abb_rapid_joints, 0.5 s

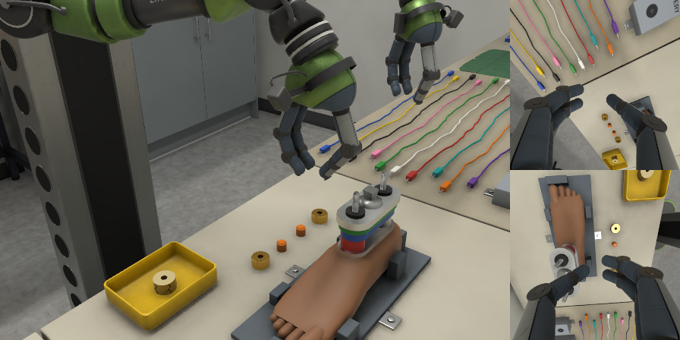R joints -25 10 90 -16 -64 -154, 550 -34 173, -3 -1 -100, -100 -2 3, 17, tips 0 -16 142, 12 18 144, -12 18 145. L joints 13 4 100 29 -75 134, 536 273 191, 0 0 -100, 84 -54 0, 33, tips 0 25 145, 12 -24 147, -12 -25 147. Torso joints 843. Base. Camera 865 -500 464, -60 65 -47, 75 66 -4
T_ROB_R: MoveAbsJ [-24.8,9.5,89.7,-16.3,-64.1,-154.2], vmax, fine, tool0;
T_ROB_R: g_MoveTo 16.6;
T_ROB_R: Set_thumb [0.0,-16.0,142.1];
T_ROB_R: Set_index [11.5,17.9,144.3];
T_ROB_R: Set_middle [-11.5,17.5,144.5];
T_ROB_L: MoveAbsJ [12.9,3.7,99.6,28.5,-74.7,134.1], vmax, fine, tool0;
T_ROB_L: g_MoveTo 32.7;
T_ROB_L: Set_thumb [0.0,25.3,145.5];
T_ROB_L: Set_index [11.5,-24.4,146.7];
T_ROB_L: Set_middle [-11.5,-24.6,146.8];
Set_torso [843.1];
Set_base [0.0,0.0,0.0];

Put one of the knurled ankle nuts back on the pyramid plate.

T_ROB_R: MoveAbsJ [-22.5,-0.6,87.6,-13.3,-52.0,-157.7], vmax, fine, tool0;
T_ROB_R: g_MoveTo 33.1;
T_ROB_R: Set_thumb [0.0,-25.9,145.6];
T_ROB_R: Set_index [11.5,23.7,146.1];
T_ROB_R: Set_middle [-11.5,24.6,146.4];
T_ROB_L: MoveAbsJ [12.8,3.9,99.4,28.5,-74.6,134.1], vmax, fine, tool0;
T_ROB_L: g_MoveTo 33.2;
T_ROB_L: Set_thumb [0.0,25.9,145.5];
T_ROB_L: Set_index [11.5,-24.7,147.1];
T_ROB_L: Set_middle [-11.5,-25.0,146.9];
Set_base [0.0,-0.1,0.0];
